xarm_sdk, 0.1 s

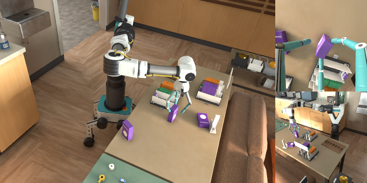R 424 -523 897, 1 -1 -100, -87 50 -1, 67, tips 0 -39 200, 35 20 200, -35 20 199. Base. Camera 211 -1506 1781, -1 78 -63, 99 8 8
arm.set_servo_cartesian([424.4, -523.3, 897.4, -179.5, -0.2, -119.8])
arm.set_gripper_position(325)
arm.move_thumb(0.0, -39.1, 199.6)
arm.move_index(34.7, 20.0, 199.9)
arm.move_middle(-34.9, 20.1, 199.4)
base.move(0.0, 0.0, 0.0)

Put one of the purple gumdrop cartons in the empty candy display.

arm.set_servo_cartesian([424.3, -523.3, 897.5, -179.5, -0.2, -119.8])
arm.set_gripper_position(238)
arm.move_thumb(0.0, -27.1, 199.6)
arm.move_index(23.7, 14.0, 199.9)
arm.move_middle(-30.9, 17.1, 199.4)
base.move(0.0, -0.1, 0.0)
